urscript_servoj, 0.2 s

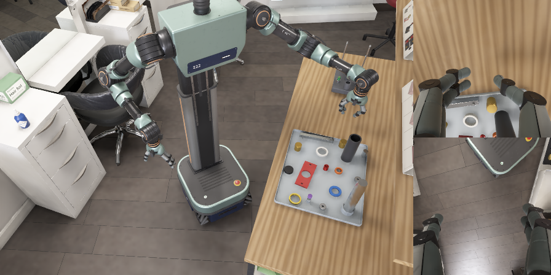R joints -49 32 119 22 -68 -34, 164 -342 814, -1 0 -100, 64 77 0, 126, tips 0 -75 146, 12 74 147, -12 74 147. L joints 12 50 75 -136 97 20, 425 578 957, -12 6 -99, 84 53 -7, 37, tips 0 28 145, 12 -27 147, -12 -26 147. Torso joints 850. Base. Camera 1165 -453 2129, -60 23 -77, 42 91 -6
servoj([-0.8477, 0.5531, 2.0797, 0.3831, -1.1810, -0.5940]) # right
rq_move(0) # right
set_thumb([0.000, -0.075, 0.146]) # right
set_index([0.012, 0.074, 0.147]) # right
set_middle([-0.012, 0.074, 0.147]) # right
servoj([0.2009, 0.8699, 1.3020, -2.3692, 1.6961, 0.3483]) # left
rq_move(180) # left
set_thumb([0.000, 0.028, 0.145]) # left
set_index([0.012, -0.027, 0.147]) # left
set_middle([-0.012, -0.026, 0.147]) # left
set_torso([0.850])
set_base([0.000, 0.000, 0.0000])

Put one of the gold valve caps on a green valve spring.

servoj([-0.8624, 0.5434, 2.0941, 0.3656, -1.1784, -0.5891]) # right
servoj([0.1822, 0.8879, 1.3058, -2.3447, 1.6809, 0.3503]) # left
set_thumb([0.000, 0.028, 0.146]) # left
set_index([0.012, -0.026, 0.147]) # left
set_middle([-0.012, -0.027, 0.146]) # left
set_base([0.016, -0.020, -0.0530])
